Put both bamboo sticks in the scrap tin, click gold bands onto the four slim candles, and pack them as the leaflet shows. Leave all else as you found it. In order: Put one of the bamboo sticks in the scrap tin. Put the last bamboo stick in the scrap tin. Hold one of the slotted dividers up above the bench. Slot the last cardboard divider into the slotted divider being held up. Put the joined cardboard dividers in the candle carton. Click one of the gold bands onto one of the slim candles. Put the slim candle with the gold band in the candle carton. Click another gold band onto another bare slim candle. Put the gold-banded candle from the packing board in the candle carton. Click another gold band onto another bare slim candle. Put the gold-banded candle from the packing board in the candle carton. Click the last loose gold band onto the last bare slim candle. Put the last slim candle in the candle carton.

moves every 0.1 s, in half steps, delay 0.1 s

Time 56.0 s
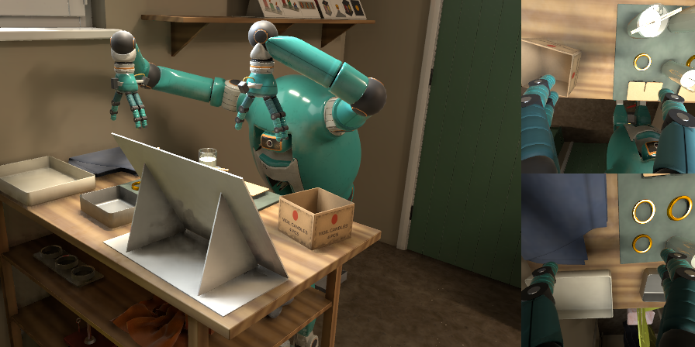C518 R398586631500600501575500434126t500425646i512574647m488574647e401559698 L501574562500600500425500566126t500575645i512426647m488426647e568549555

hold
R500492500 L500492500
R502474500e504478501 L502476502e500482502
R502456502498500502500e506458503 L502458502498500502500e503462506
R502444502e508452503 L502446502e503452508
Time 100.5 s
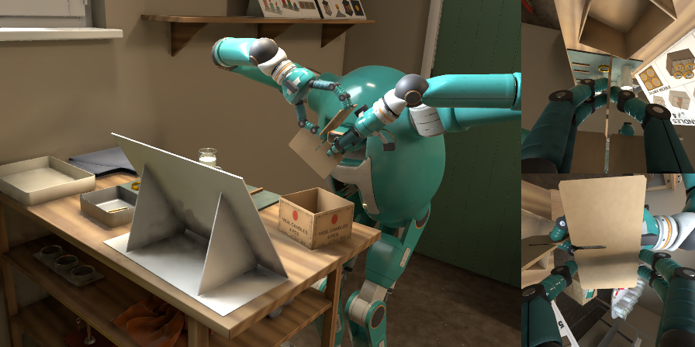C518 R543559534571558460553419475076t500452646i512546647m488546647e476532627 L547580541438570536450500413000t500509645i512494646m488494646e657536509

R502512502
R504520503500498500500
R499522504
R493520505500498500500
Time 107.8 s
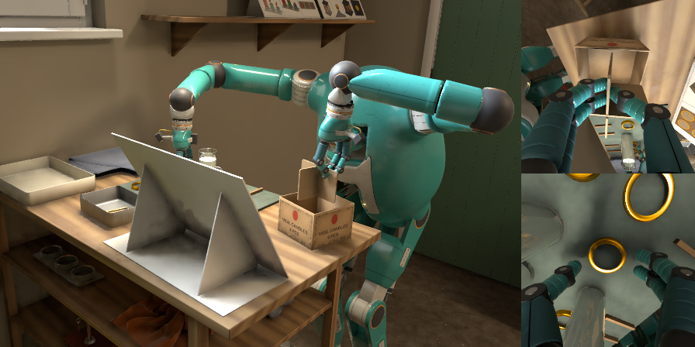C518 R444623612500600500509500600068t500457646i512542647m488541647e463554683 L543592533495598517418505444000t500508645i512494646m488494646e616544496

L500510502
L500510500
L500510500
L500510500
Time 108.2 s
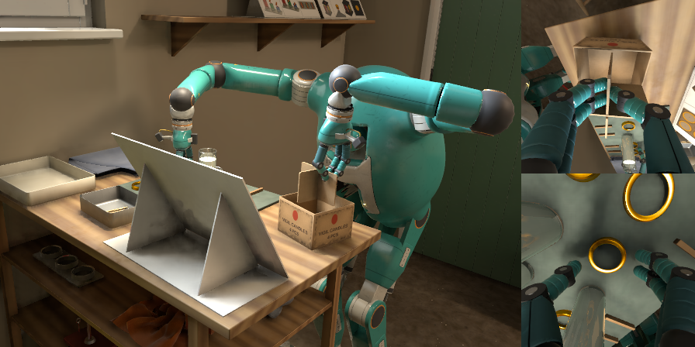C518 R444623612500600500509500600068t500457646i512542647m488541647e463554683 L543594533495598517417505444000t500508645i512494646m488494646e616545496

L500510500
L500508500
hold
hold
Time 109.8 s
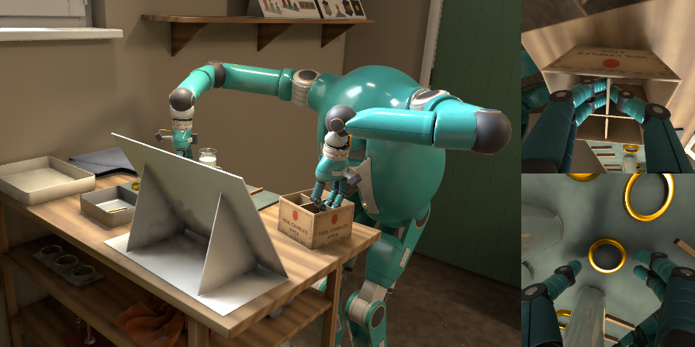C518 R444623612500600500509500600068t500457646i512542647m488541647e463554683 L544616533495598518418506444000t500508645i512494646m488494646e616555495

L500512500
hold
hold
R498512498
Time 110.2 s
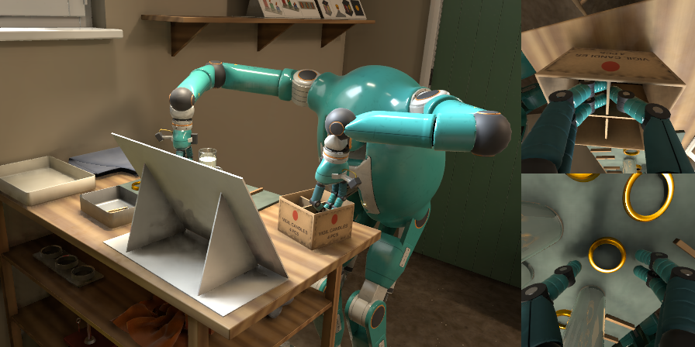C518 R444623612500600500509500600068t500457646i512542647m488541647e463554683 L544617533495598518417506444000t500508644i512494646m488494646e616555495

R498522498
R498528500502500498500
R498526500
R498520500
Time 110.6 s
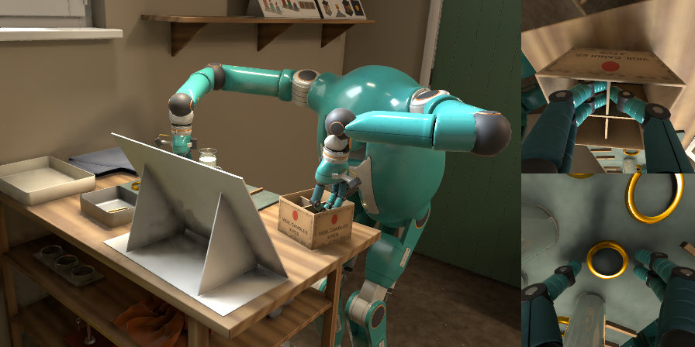C518 R444629611501600501509499600068t500457646i512542647m488541647e462557682 L544617533495598518417506444000t500508644i512494646m488494646e616555495

R500510500
R500504500
Rm500501500
hold
hold
Rt500505500i500495500m500495500
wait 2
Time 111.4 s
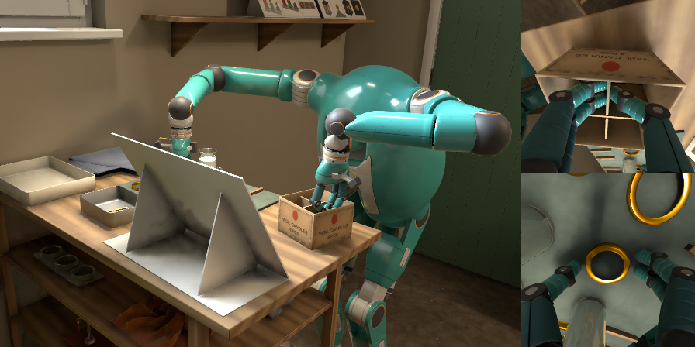C518 R444630611500600501509498600065t500458646i512541647m488541647e462557682 L544617533495598518417506444000t500508644i512494646m488494646e616555495

Rt500505500i500495500m500495500
Rt500505500i500495500m500495500
Rt500505500i500495500m500495500
Rt500505500i500495500m500495500
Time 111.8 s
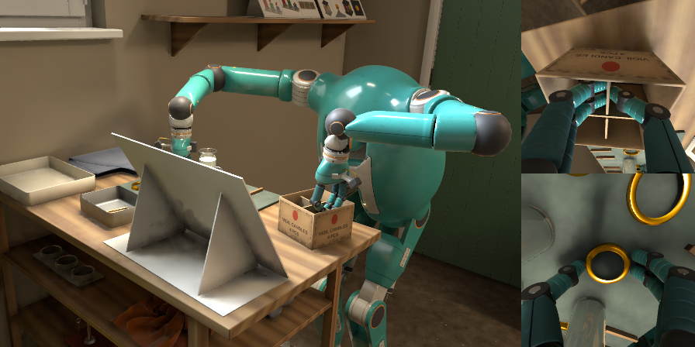C518 R444630611500600501509499600056t500463646i512536647m488536647e462557682 L544617533495598518417506444000t500508644i512494646m488494646e616555495

Rt500505500i500495500m500495500
Rt500501500i500495500m500499500
Ri500495500
Rt500503499i500498499m500498499
Rt500506499i500497499m500496499 L500500500
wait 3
R500488500500502500500 L500502500t500490495i500508496m500509496
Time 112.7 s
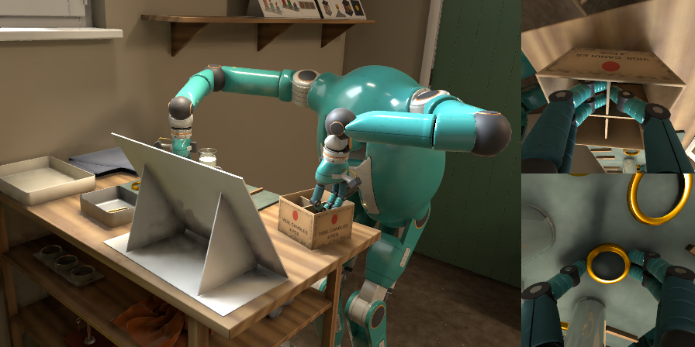C518 R444630611500600501509499600052t500464646i512533646m488534646e462557682 L544617533495598518418506444000t500508645i512494646m488494646e616555495

R500466500 L500504500t500498499i500502499m500502499
R500430500 L500504500t500501500i500499500m500499500
R502404502500502500500 Lt500502500i500498500m500497500
R506386499500504500500 Lt500503500i500496500m500496500
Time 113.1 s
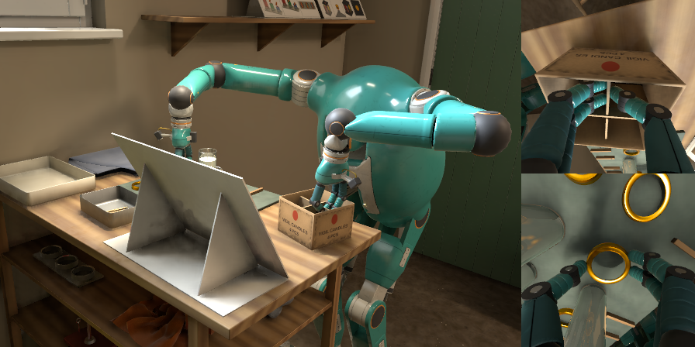C518 R444616612500600501510499599051t500465646i512533646m488534646e463552683 L544617533495598518417506444001t500510645i512492646m488492646e616555495

R513380494500506500500 L500500500t500504500i500496500m500496500
R528380486500506500500 L500484500
R545390478500506500500e503456478 L500464500i500497500m500497500
R565410468 L502440498
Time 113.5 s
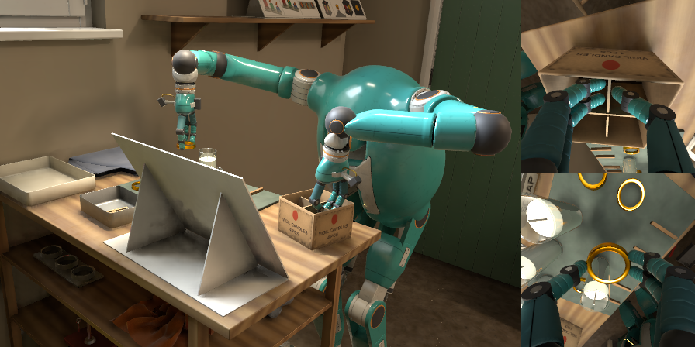C518 R450591608500600500515500599051t500465646i512533646m488534646e464543681 L544614533495598518418506444009t500514645i512488646m488488646e616554495

R578436462502504500500 L509420495i500498500m500498500
R567484466 L534408486t500501500
R550526474500504498500 L560406476
R528544486 L588428463
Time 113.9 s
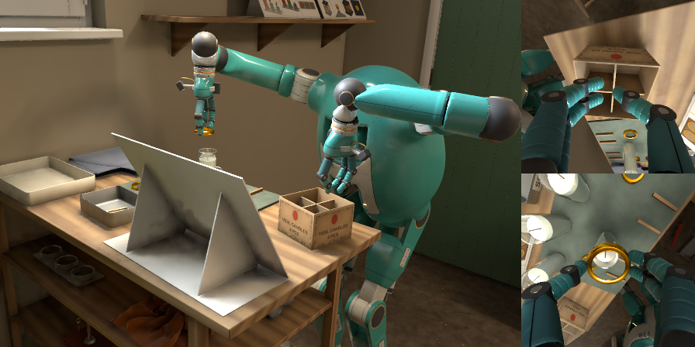C518 R463585601499600501517499599051t500465646i512533646m488534646e463541675 L551595530495598517418506444011t500515645i512486646m488486646e624545496

R511538495 L607452453t500501501
R502522498 L616468449
L618472449
L611474452
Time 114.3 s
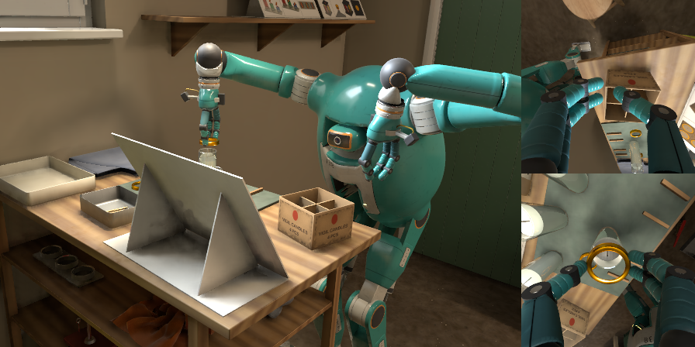C518 R465590601500600501518499598051t500465646i512533646m488534646e463543674 L575586519495598518418506444012t500516646i512486646m488486646e652537506

L600476457
R500502500500502500500 L573484467
L545490478
L522496489
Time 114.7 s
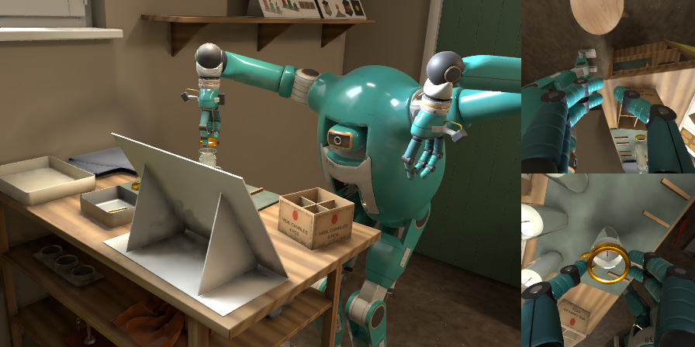C518 R465591601500600501519499598051t500465646i512533646m488534646e463543674 L591582512495598518418506444012t500516646i512486646m488486646e667532518

hold
hold
hold
R496510501
R492522501
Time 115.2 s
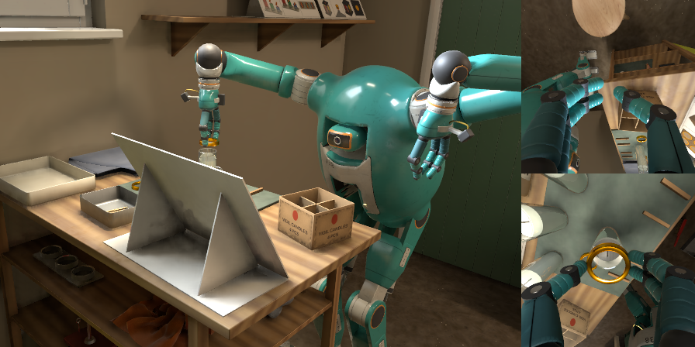C518 R465591601500600501518499598051t500465646i512533646m488534646e463543675 L592582511496598518418506444012t500516646i512486646m488486646e667531519

R492524501
R496520499
R500518500
R502514500
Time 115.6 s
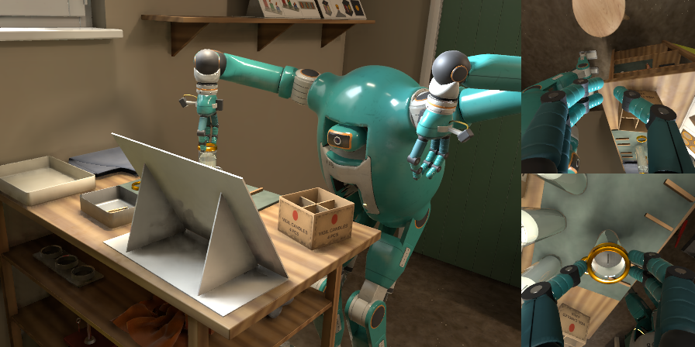C518 R464596601500600501519499598051t500465646i512533646m488534646e463545675 L592582511496598518418506444012t500516646i512486646m488486646e667531519

R500512500
R500512500
R500514500
R500516500
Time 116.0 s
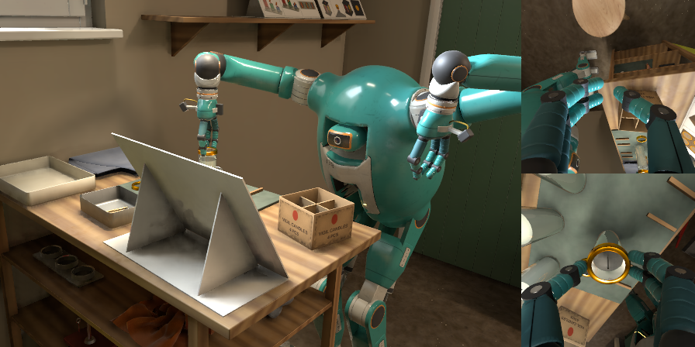C518 R464598601500600501518499598051t500465646i512533646m488534646e462546675 L592582511496598518418506444012t500516646i512486646m488486646e667531519

R500520500
R500520500
R500514500
hold
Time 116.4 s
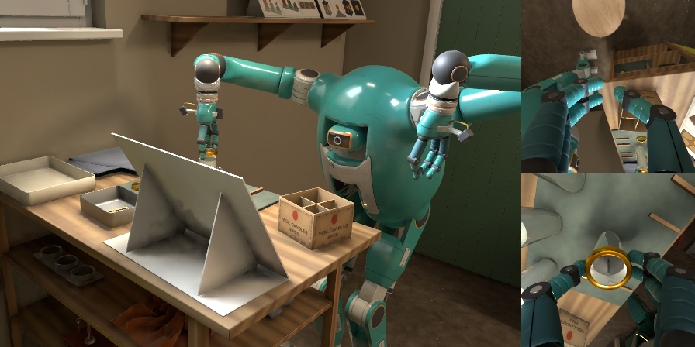C518 R464602601500600501519499598050t500466645i512532646m488534646e462548675 L592582511496598518418506444012t500516646i512486646m488486646e667531519

Rt500504499i500497500m500496500
hold
Rt500506499i500496500m500495500
Rt500511498i500492499m500491499
Rt500516497i500489498m500487498
Rt500515496
R500498500t500516496i500488497m500486497
R500492500
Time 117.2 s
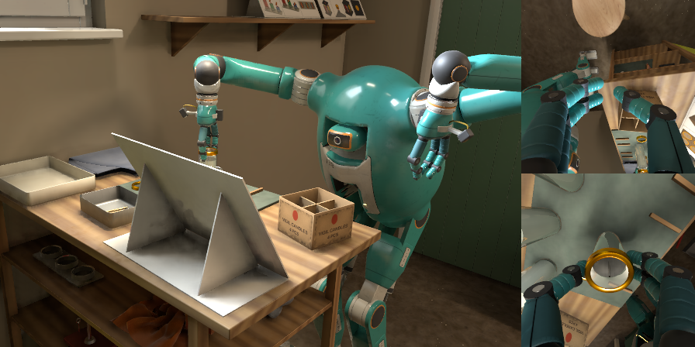C518 R464602601500600501519499598046t500468645i512530646m488533647e462547675 L592582511496598518418506444012t500516646i512486646m488486646e667531519

R500482500
R500462500
R504444497
R518428482e505464478
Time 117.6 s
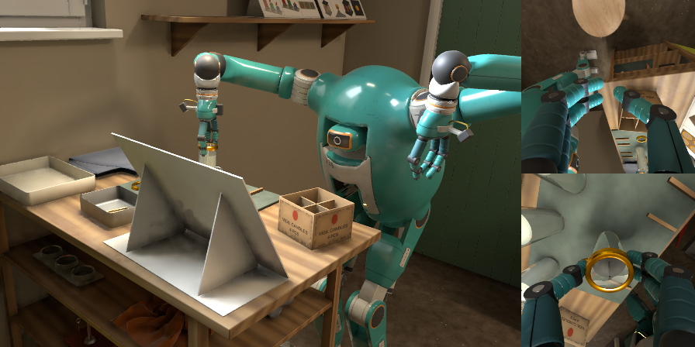C518 R464595601500600501519499598046t500468645i512530646m488532647e463545674 L592582511496598518418506444012t500516646i512486646m488486646e667531519

R539420461e504462454 Le501506496
R565438436e503474428
R581468418500498500500e507484404
R589480409e514484393
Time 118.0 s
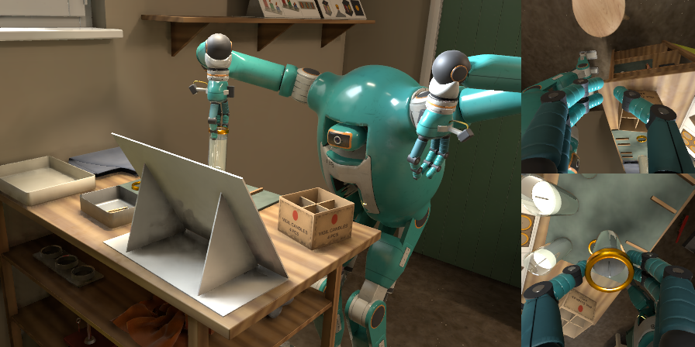C518 R477582588500600501518500598046t500468645i512530646m488532647e464539660 L592582511496598518418506444012t500516646i512486646m488486646e667532518

R591482409
R593484409
R593482409498500500500
R593484409
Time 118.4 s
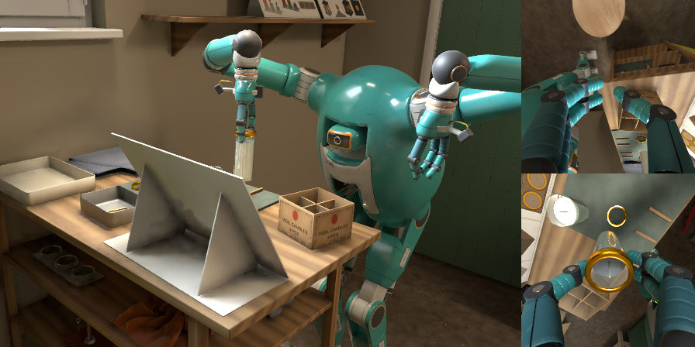C518 R496579568499600501518499598046t500468645i512530646m488532647e470536636 L592582511496598517418506444012t500516646i512486646m488486646e667532518

R591484409
R591482407
R591482409
R593482409
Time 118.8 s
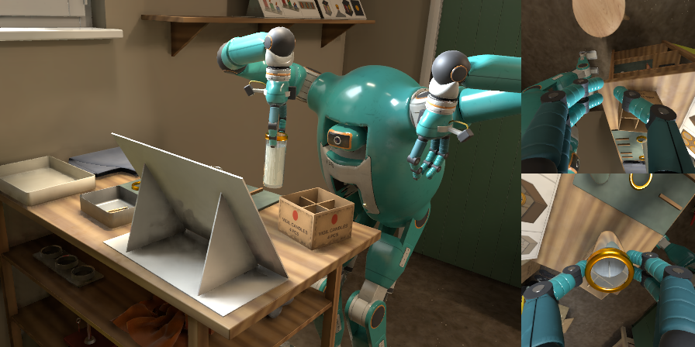C518 R516576547500600501518499598046t500468645i512530646m488532647e486533613 L592582511496598517418506444012t500516646i512486646m488486646e667532518

R590484411
R581490418
R570498430
R542512455
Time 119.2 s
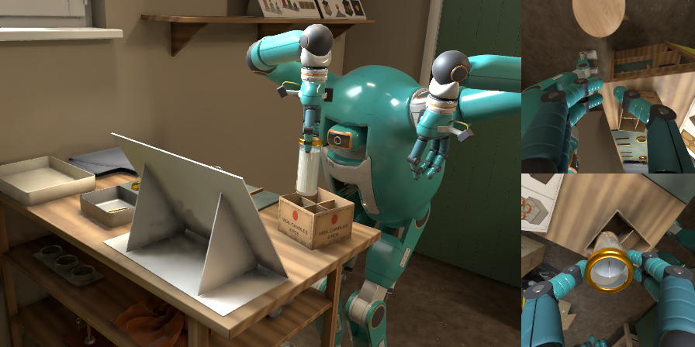C518 R534574530500600501518499598046t500468645i512530646m488532647e507531597 L592582511496598517418506444012t500516646i512486646m488486646e667532518

R517522478
R503516494
hold
hold
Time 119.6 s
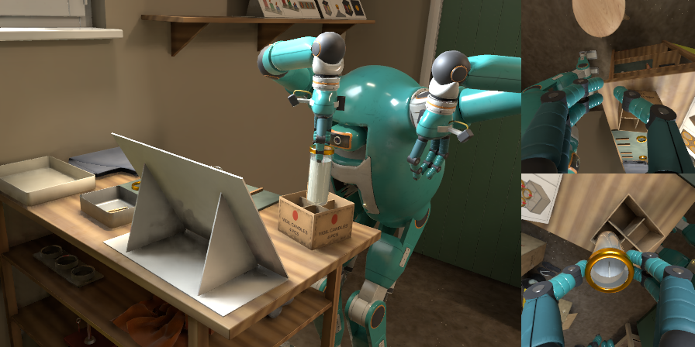C518 R536577527499600500518500598046t500468645i512530646m488532646e510533595 L592582511496598518418506444012t500516646i512486646m488486646e667532518

R500498500
R498500500
R494506499501500494500
R490512501503498492500
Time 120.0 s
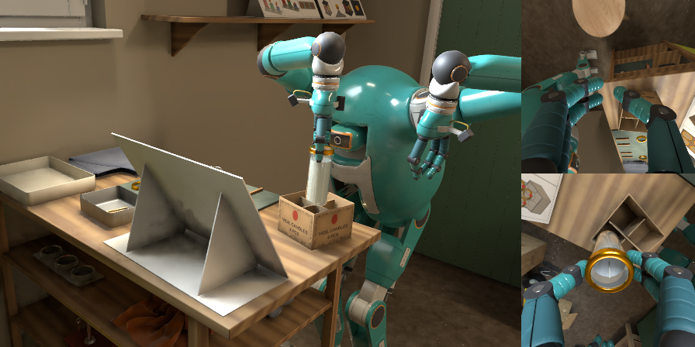C518 R536578527501600500518500598046t500468645i512530646m488532646e509534596 L592582511496598518418506444012t500516646i512486646m488486646e667532518

R492518501503498494500
R498522500
R500524500
R500528500
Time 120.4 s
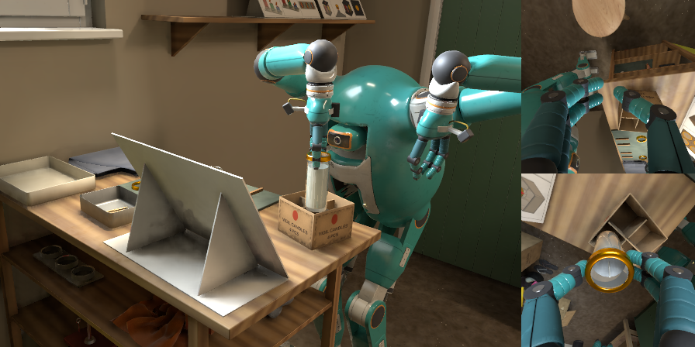C518 R535583527503600501517498599046t500468645i512530646m488532646e508537595 L592582511496598518418506444012t500516646i512486646m488486646e667532518

R500540500
R500556500
R500564500
R500564500
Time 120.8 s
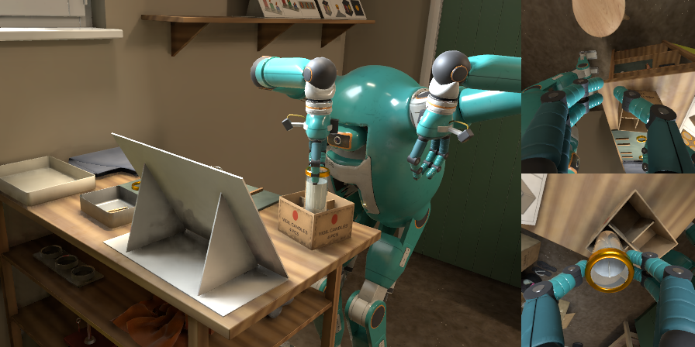C518 R535595527503600501517498599045t500468645i512530646m488532646e505543595 L592582511496598518418506444012t500516646i512486646m488486646e667532518

R500548500
R502530500
R502518500
R500512500
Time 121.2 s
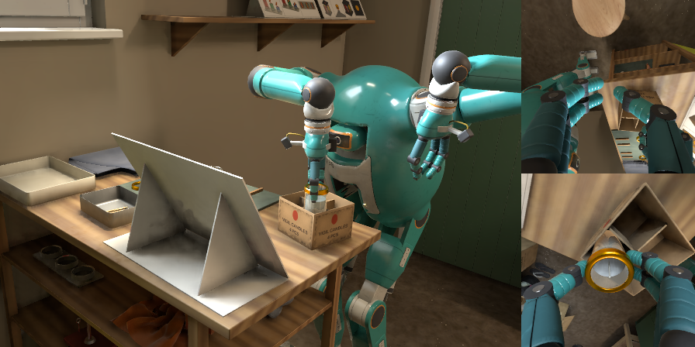C518 R535603527503600501517498599045t500468645i512530646m488532646e504547595 L592582511496598518418506444012t500516646i512486646m488486646e667532518

R498504500
hold
hold
R500498500
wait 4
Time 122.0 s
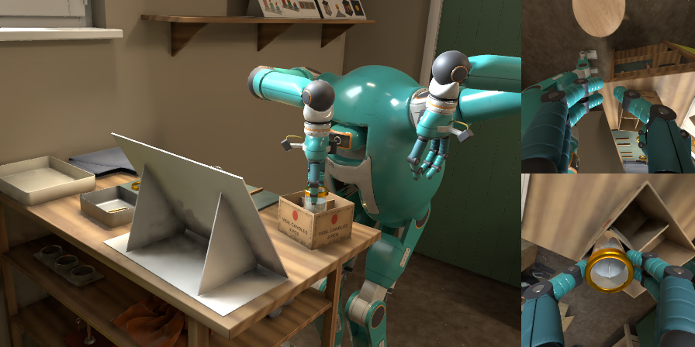C518 R535603527503600501517498599045t500468645i512530646m488532646e504548595 L592582511496598518418506444012t500516646i512486646m488486646e667532518

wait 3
R500500500t500510498i500491498m500490498
R500502500t500503500i500497500m500497500
Rt500499500i500501500m500501500
R498504502t500498500i500503500m500503500
Rt500497500i500504500m500504500
Rt500496500i500505500m500504500
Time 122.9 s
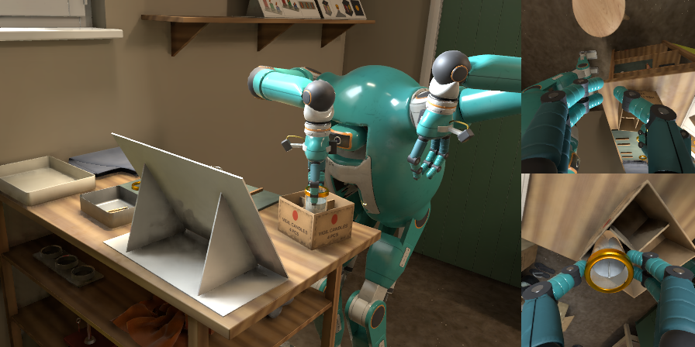C518 R535604527503600501517498599050t500465646i512532646m488535647e504548595 L592582511496598518418506444012t500516646i512486646m488486646e667532518

Rt500493500i500508500m500506500
Rm500504500
hold
hold
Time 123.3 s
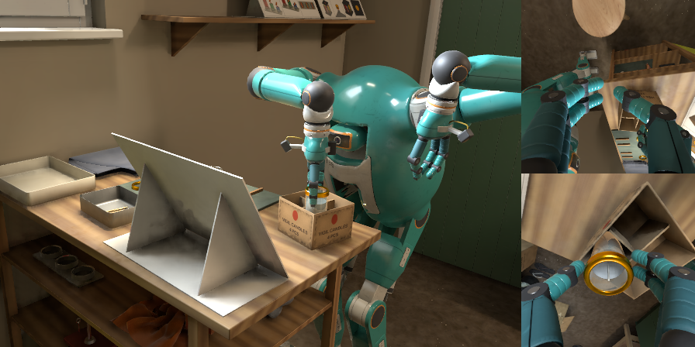C518 R535604527503600501517498599063t500459646i512539646m488540647e504548595 L592582511496598518418506444012t500516646i512486646m488486646e667532518

hold
R500498500
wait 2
R500496500i500501500m500501500
R500484500t500498500i500502500m500502500
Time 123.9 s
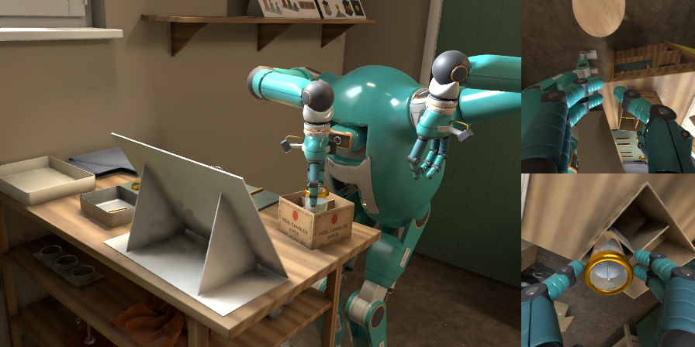C518 R535604527503600501517498599064t500458645i512540646m488540647e504548595 L592582511496598518418506444012t500516646i512486646m488486646e667532518

R500466500
R493440507500498500500t500499500
R481426520500494500500
R458452541500492502500
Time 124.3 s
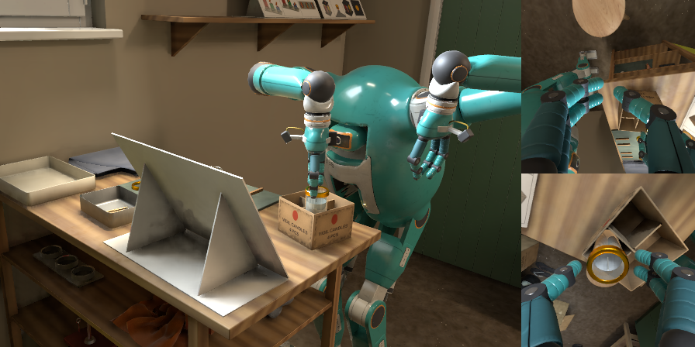C518 R534594528503600501516498599067t500457646i512541646m488541647e502541597 L592582511496598518418506444012t500516646i512486646m488486646e667532518

R437492562500492502500
R424528575500492500500
R421550578500492500500
R421560578502492502500
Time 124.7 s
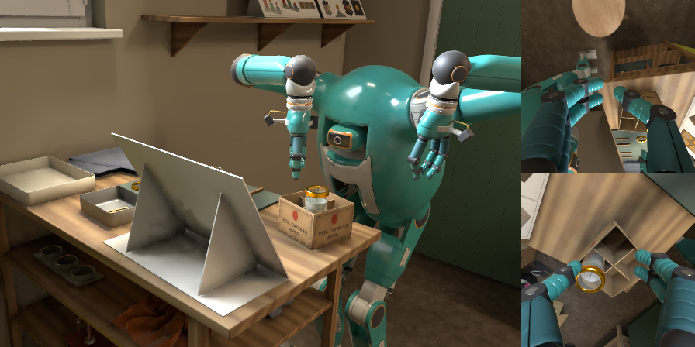C518 R520594542502600500510499600067t500457645i512541646m488541647e484544611 L592582511496598518418506444012t500516646i512486646m488486646e667532518

R421558578502492502500
R421558580500492500500
R421558580500492500500
R419558580502492502500
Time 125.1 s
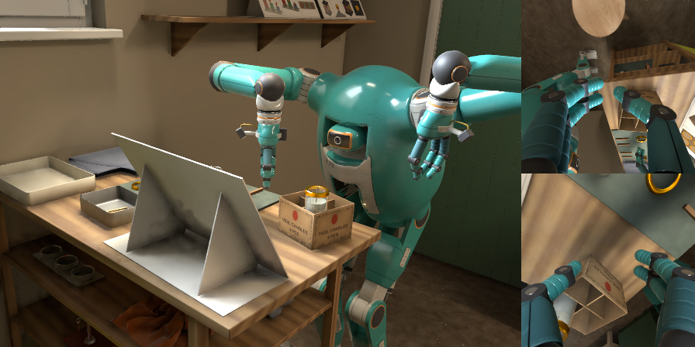C518 R503607559502600500504500600067t500457645i512541646m488541647e470551630 L592582511495598518418506444012t500516646i512486646m488486646e667532518

R421558578502492502500
R426556575500494500500
R433548568500494500500
R451536550
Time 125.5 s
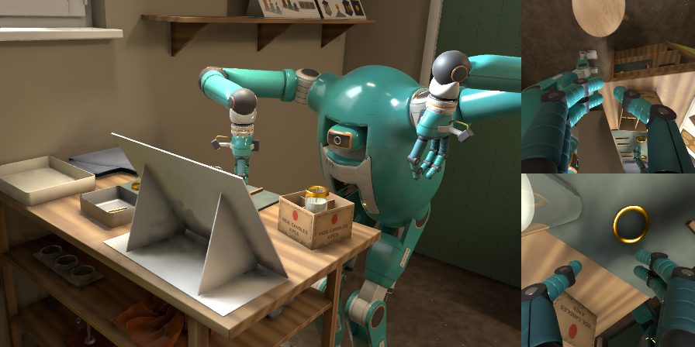C518 R486619576501600500498500600067t500457645i512541646m488541647e463556649 L592582511495598518418506444012t500516646i512486646m488486646e667532518

R470522530502498502500
R486510512
R496502501500498500500
hold
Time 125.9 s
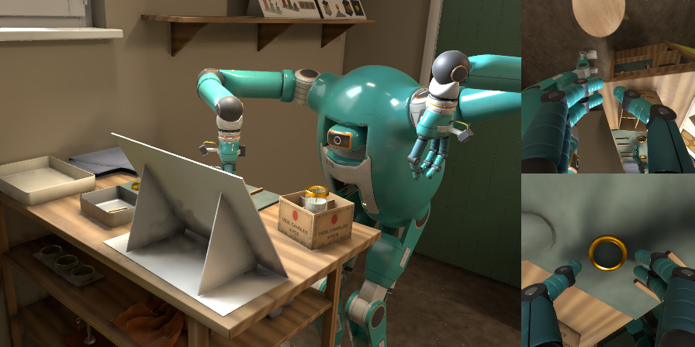C518 R481623582500600501496499600067t500457645i512541646m488541647e462558654 L592582511496598518418506444012t500516646i512486646m488486646e667532518

hold
R496510499
R494520499500502502500
R496526501
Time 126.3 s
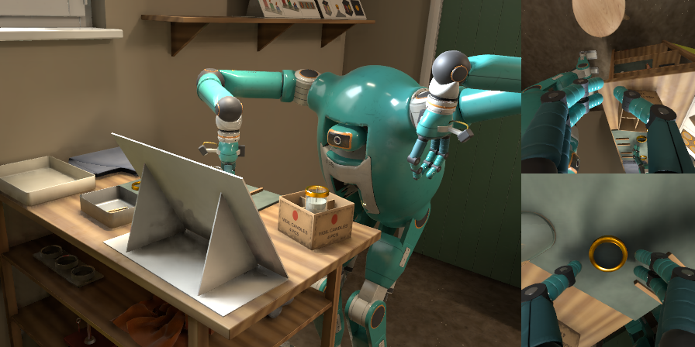C518 R480625582500600501496499600067t500457645i512541646m488541647e462559654 L592582511496598518418506444012t500516646i512486646m488486646e667532518

R498526502e500506498
R498520500
R500510498
R500506500
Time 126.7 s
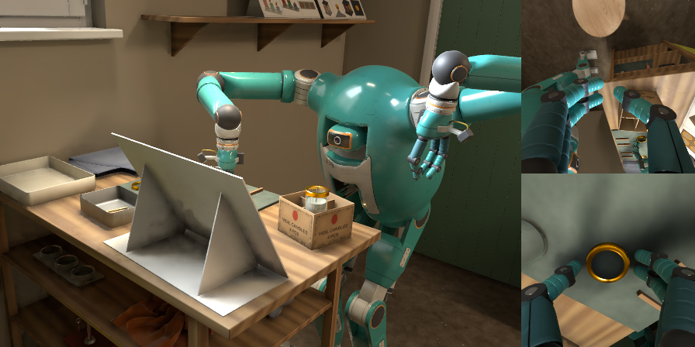C518 R480629582500600501496499600067t500457645i512541646m488541647e462560653 L592582511496598518418506444012t500516646i512486646m488486646e667532518

hold
hold
Rt500505500i500495500m500495500
hold
Rt500505500i500495500
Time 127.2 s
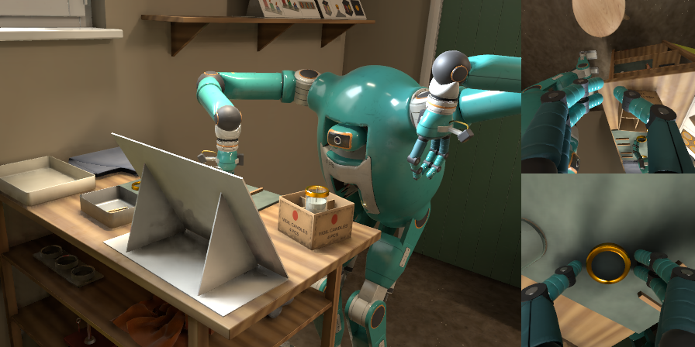C518 R480630582500600501496499600062t500460646i512538646m488541646e462560653 L592582511496598518418506444012t500516646i512486646m488486646e667532518

R500502500t500505500i500495500m500495500
Rt500505500i500495500m500495500
Rt500505500i500495500
Rt500501500i500500501m500495500
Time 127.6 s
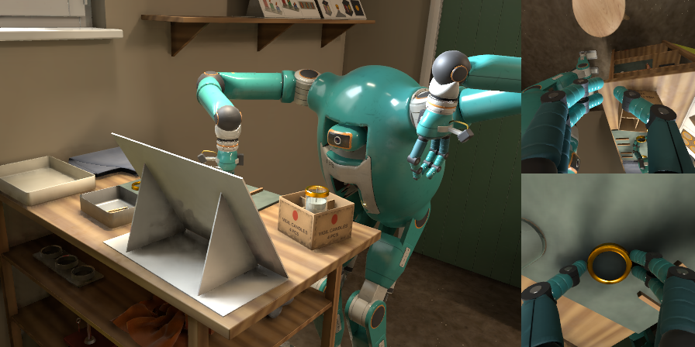C518 R480630582500600501496499600054t500465646i512534646m488538646e462560653 L592582511496598518418506444012t500516646i512486646m488486646e667532518

Rt500499500i500501500m500495500
Rt500499500m500495500
Rt500504499i500498500m500499500
Rt500507499i500496500m500498500
R500494500
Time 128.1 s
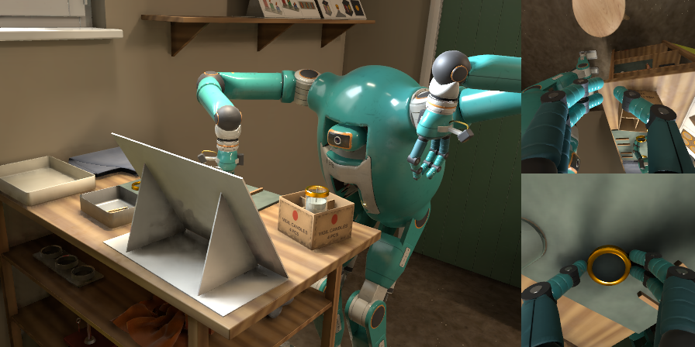C518 R480630582500600501496499600052t500465645i512534646m488536646e462560653 L592582511496598518418506444012t500516646i512486646m488486646e667532518

R500480500m500497500
R500452500
R500420500i500496499m500496499
R500396500
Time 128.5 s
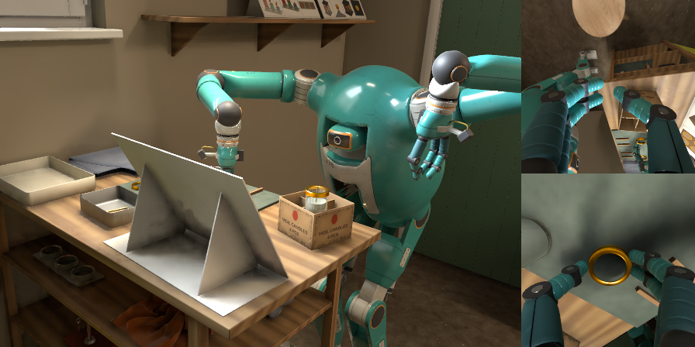C518 R480622582500600501497499600051t500467645i512533647m488536647e462555654 L592582511496598518418506444012t500516646i512486646m488486646e667532518

R498384498
R494384485
R487390462502504500500e515448464 L500500500
R480410435500514500500e523454434
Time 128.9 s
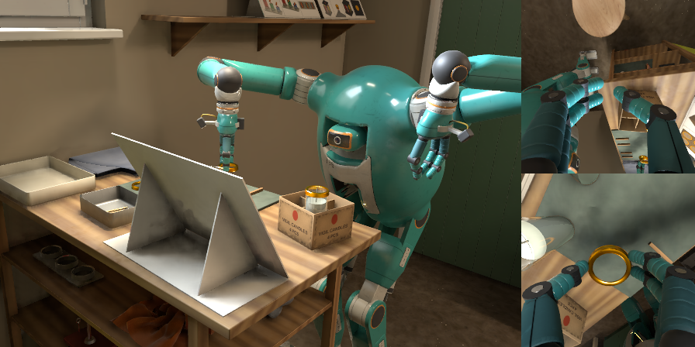C518 R479598580500600500497500600051t500467645i512533646m488536646e464544651 L592582511496598518418506444012t500516646i512486646m488486646e667532518

R471440412500524498500
R468468409500526500500
R474494422500522500500
R483510447500514502500
